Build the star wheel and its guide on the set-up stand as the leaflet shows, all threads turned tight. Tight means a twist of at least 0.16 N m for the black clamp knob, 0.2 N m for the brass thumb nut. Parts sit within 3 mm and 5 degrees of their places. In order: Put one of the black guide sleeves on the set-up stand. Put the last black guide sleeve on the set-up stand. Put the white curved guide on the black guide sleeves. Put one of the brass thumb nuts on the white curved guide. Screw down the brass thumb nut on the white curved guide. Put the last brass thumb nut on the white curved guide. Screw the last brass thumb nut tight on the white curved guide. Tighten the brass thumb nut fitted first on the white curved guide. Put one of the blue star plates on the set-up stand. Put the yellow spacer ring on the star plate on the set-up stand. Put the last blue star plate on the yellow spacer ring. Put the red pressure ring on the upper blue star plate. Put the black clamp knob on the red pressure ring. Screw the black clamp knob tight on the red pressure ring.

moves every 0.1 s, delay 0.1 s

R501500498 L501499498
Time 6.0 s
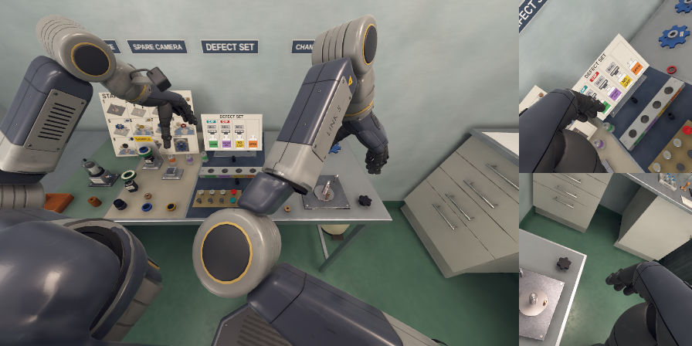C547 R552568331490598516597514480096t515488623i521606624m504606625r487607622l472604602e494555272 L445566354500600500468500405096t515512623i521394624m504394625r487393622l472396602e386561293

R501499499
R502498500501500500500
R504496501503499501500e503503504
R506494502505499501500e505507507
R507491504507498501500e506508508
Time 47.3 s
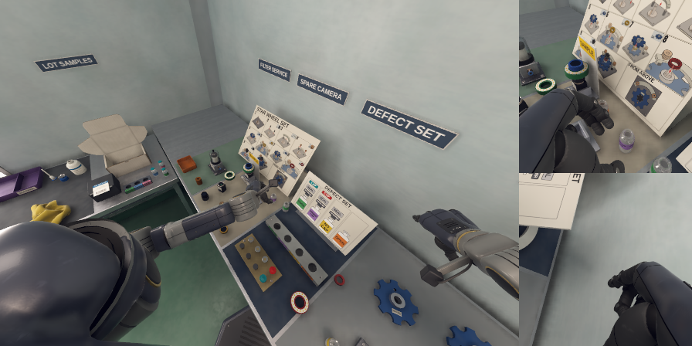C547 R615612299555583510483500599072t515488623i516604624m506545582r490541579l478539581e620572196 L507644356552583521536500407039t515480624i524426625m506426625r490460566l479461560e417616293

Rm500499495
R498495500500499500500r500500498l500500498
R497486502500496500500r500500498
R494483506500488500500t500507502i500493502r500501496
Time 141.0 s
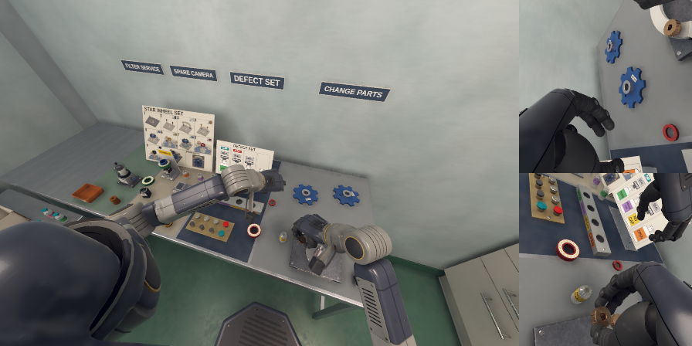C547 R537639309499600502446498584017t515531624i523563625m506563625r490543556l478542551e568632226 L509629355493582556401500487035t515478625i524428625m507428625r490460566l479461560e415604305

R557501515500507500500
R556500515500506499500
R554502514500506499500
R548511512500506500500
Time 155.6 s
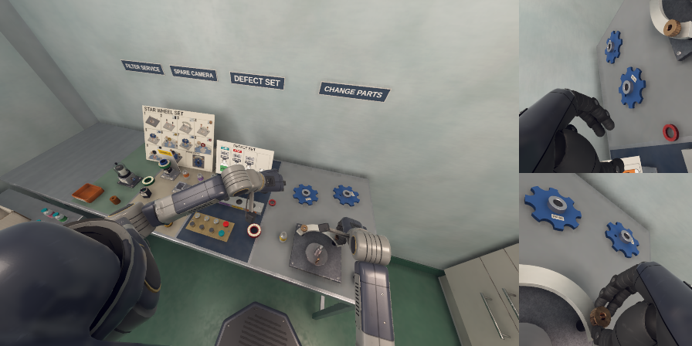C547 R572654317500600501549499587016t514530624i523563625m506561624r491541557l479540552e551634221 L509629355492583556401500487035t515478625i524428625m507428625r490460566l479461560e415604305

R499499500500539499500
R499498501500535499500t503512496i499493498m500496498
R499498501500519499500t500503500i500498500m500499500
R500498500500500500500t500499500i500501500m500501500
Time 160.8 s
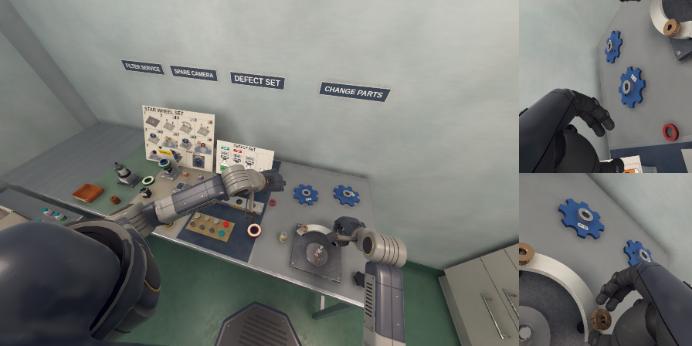C547 R572654317500600501508499600031t514523624i524569625m506570625r490541562l478540556e553634222 L509629355493583556401500487035t515478625i524428625m507428625r490460566l479461560e415604305

R501501497500441500500r500500502
R501500497500441500500r500500502
R500499498499440501500r500500502l501500502
R499499499499440501500t501505500i500496500m500495500
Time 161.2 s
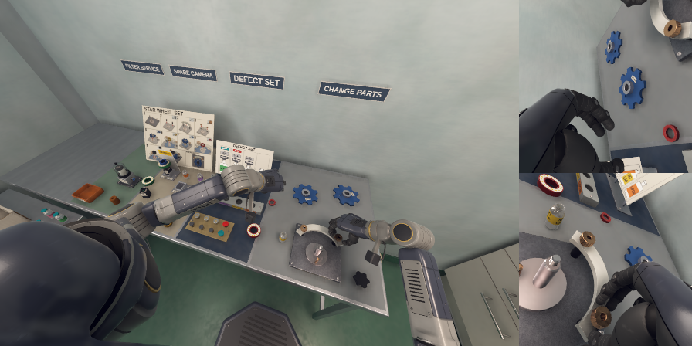C547 R572654317499600501429499570031t514523624i524569625m506570625r490541565l478539558e582627226 L509629355492582556401500487035t515478625i524428625m507428625r490460566l479461560e414604305

R499499500500440500500
R499499500500441500500t500505500i500496500m500495500
R499498499500441500500t500504500i500496500m500495500
R499498499500463501500t500504500i500496500
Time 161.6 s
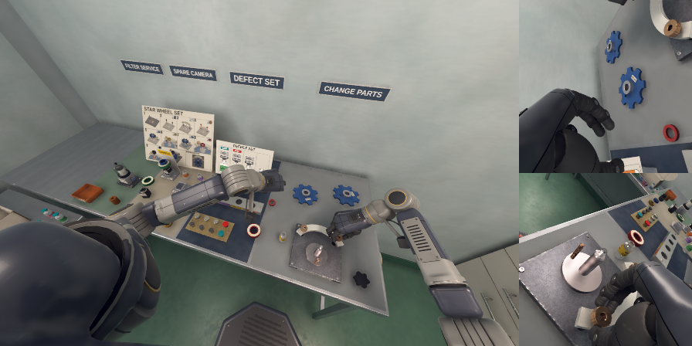C547 R572654317499600499401499489022t515528624i524565625m506564625r490541566l479539559e601612246 L509629354492582556401500487035t515478625i524428625m507428625r490460566l479461560e414604305

R499499499500510501500t500502499i500499499m500499499e500503492
R500500498500546500500t501511497i499496499m500496498r500500498l500500498
R500500497500558499500t502519494i498493498m500493497r500500497
R500500497500560499500t504521493i498492497m500492496l501500497
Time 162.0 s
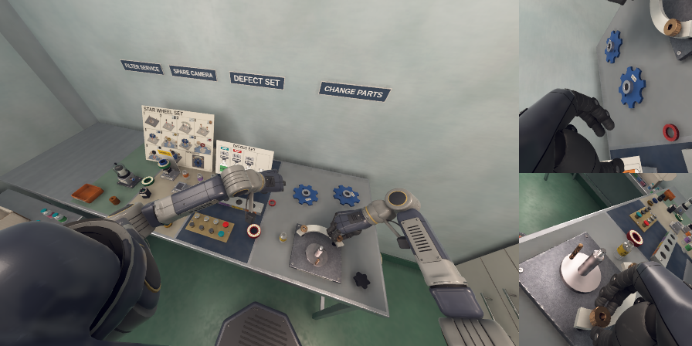C547 R572654317498600500401498511018t514530624i524564625m506562625r490541565l479539558e601612245 L509629354492583556401500487035t515478625i524428625m507428625r490460566l479461560e414604304

R499500498500560500500i499490497m500490496r500500497e458534453
R498500499500560500500m499489496r500500497l501501498
R498499499500560499500l500500498
R498499499501559499500r500500497l500500498
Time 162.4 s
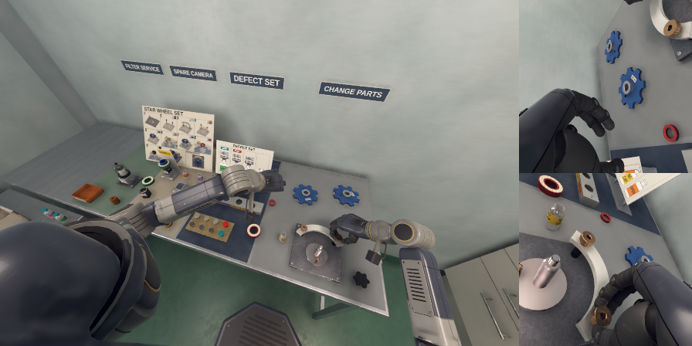C547 R572655317499600500446499584016t513531624i524563625m506562625r490541562l479540556e583627226 L509629354492583556401500487035t515478625i524428625m507428625r490460566l479461560e414604305

R498499500501557499500
R499499500500553499500t505520493m500491496r500501497l500501498
R499499500500545499500
R499499500500539499500
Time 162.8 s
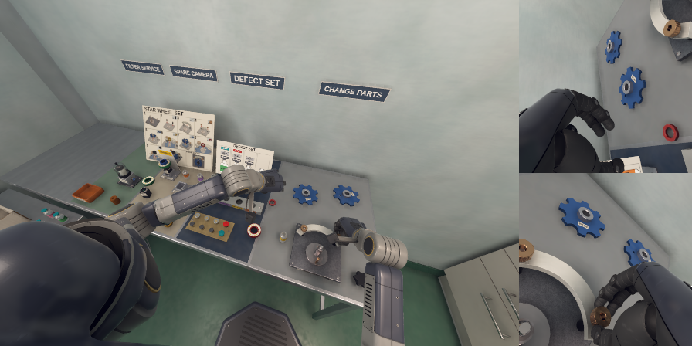C547 R573655317500600501524499597016t514531624i524562625m505561625r490541559l479540553e551634222 L509629355493582556401500487035t515478625i524428625m507428625r490460566l479461560e415604305

R499500499500536500500r500501498l500501498
R499500499500536500500
R499500500500538499500
R499499500500538499500t504518494i498491497m500492496r500501499
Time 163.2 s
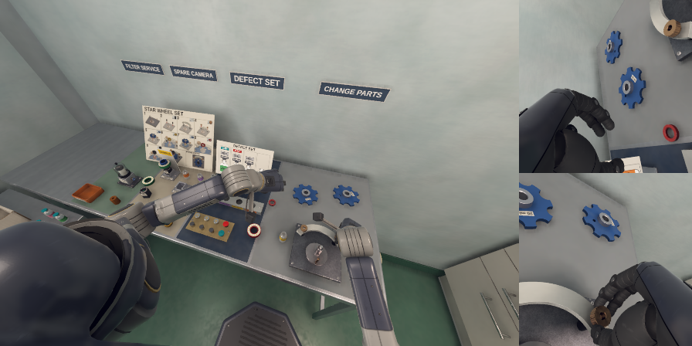C547 R572655317500600500571499570016t514531624i524563625m505561625r490542556l478542551e561633224 L509629355492582556401500487035t515478625i524428625m507428625r490460566l479461560e414604305

R499498501500527499500t502508498i499496499m500496499
R500498501500510499500t499500500i500501500m500501500r500500501
R500499500500489500500t500499500i500502500m500502500r500499501
R500500499500472500500t501498500i500504500m500503500
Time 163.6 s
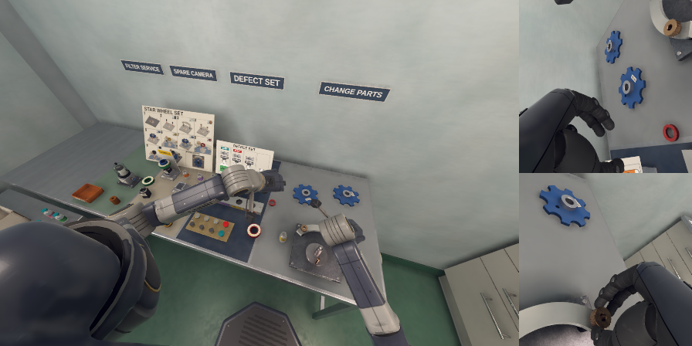C547 R572655317501600500588499547019t513528624i524563625m505562625r490542557l478542551e572631234 L509629354492583556401500487035t515478625i524428625m507428625r490460566l479461560e414604305

R500500498500464500500t501497500i500504500m500504500
R499499498500463500500t501496500i500505500m500506500r500499502l500500502
R499498500501463500500r500497503l500499503
R501499500501464500500m501503500r500499506l501498506
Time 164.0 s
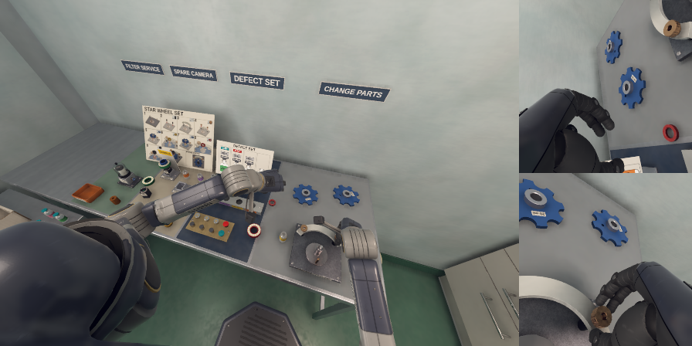C547 R572655317500600500553500585028t514525624i524568625m505568625r490541558l478541552e557634222 L509629355492582556401500487035t515478625i524428625m507428625r490460566l479461560e414604305

R502500499501461499500r500500504
R501500499501453499500r500500503l500500503
R501500499500446500500r500500502l500500502
R501500498500442500500r500500502l500500502
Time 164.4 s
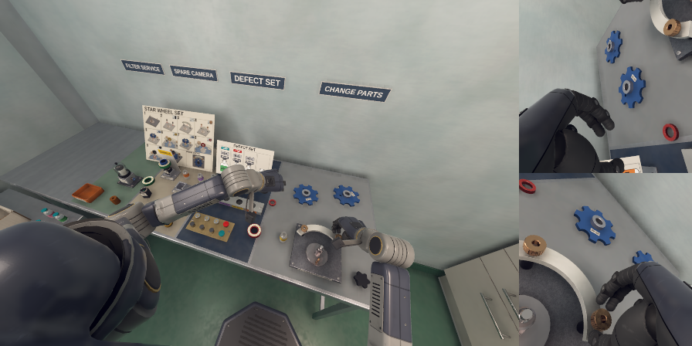C547 R572654317500600502491498600031t515524624i524569625m506569625r490540563l478540557e555634222 L509629355493583556401500487035t515478625i524428625m507428625r490460566l479461560e415604305

R501500497500440501500r500500502l501499502
R500500498500440501500
R499499499500440500500t500505500i500496500m500496500r500500501
R499499499500440500500
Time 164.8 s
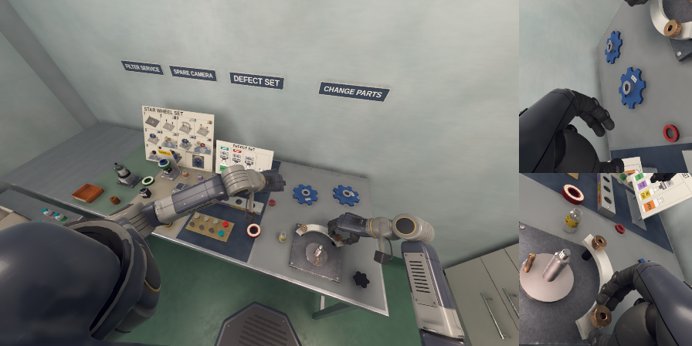C547 R572655317499600501417498556031t515524624i524569625m506569625r490540565l479539559e587625229 L509629355492582556401500487035t515478625i524428625m507428625r490460566l479461560e414604305

R499499499499441500500m500496500
R499499500500441501500t500504500i500496500m500496500
R499498500500455501500m500496500
R499499499500500500500t500499500i500496500m500501500e502497501
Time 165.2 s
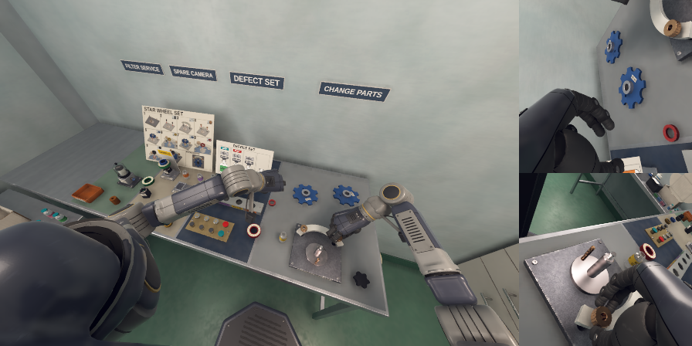C547 R572655317498600499404498473021t515529624i524565625m506564625r490540566l479539559e601610250 L509629354492582556401500487035t515478625i524428625m507428625r490460566l479461560e414604305

R500500497500541499500t501505498i499498499m500499499e496521462
R500500497500558500500t501514496i499495498m500495498r500500498l500500498
R500499498501560500500t503522493i498492497m499491496r500500497l500500497
R499499499501559500500t503520494
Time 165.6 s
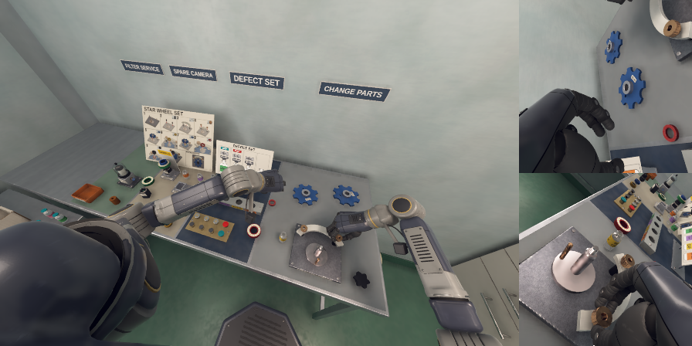C547 R572655317498600500404499529018t514531624i524563625m507564625r491540565l479539558e598616241 L509629354492582556401500487035t515478625i524428625m507428625r490460566l479461560e414604305

R498499500500559500500i498491497m499490496r500500497l501500497
R498499500500560500500r500500497
R499499500500560499500m500491497l501501498
R499499501500558499500r500500497l500500498
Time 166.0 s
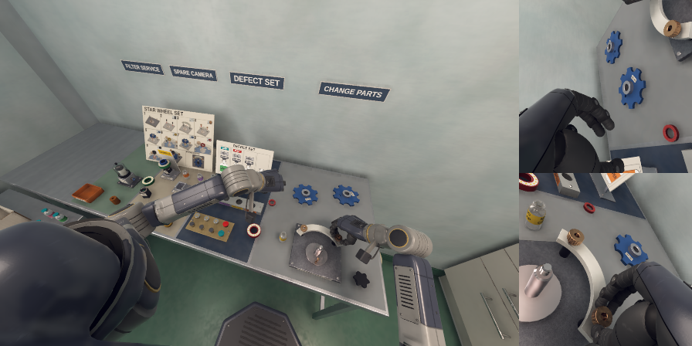C547 R572655317499600501463498593017t515531624i523563625m506563624r491540561l479539555e574630224 L509629355492582556401500487035t515478625i524428625m507428625r490460566l479461560e414604305

R499499500500555499500
R500499500500548499500t502520493i499492498r499501497l500500498
R500499500500540499500
R500499499500537499500
